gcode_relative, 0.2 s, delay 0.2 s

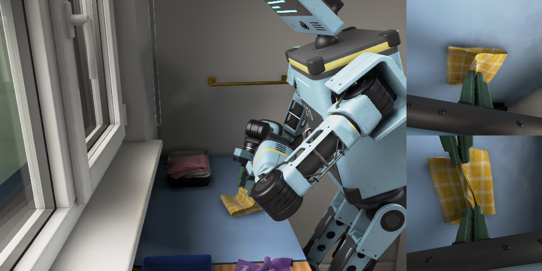R 330 -79 827, 32 32 -89, 87 28 41, 3. L 301 7 832, 33 -25 -91, 92 30 25, 3. Base. Camera 442 1195 1416, 2 -95 -30, -100 -1 -3

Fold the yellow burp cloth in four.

T1 G91 G1 X-2.9 Y-0.5 Z-13.0 A0.0 B0.0 C0.0 S0.0
T2 G91 G1 X-2.4 Y-1.4 Z-13.4 A0.0 B0.0 C0.0 S0.0
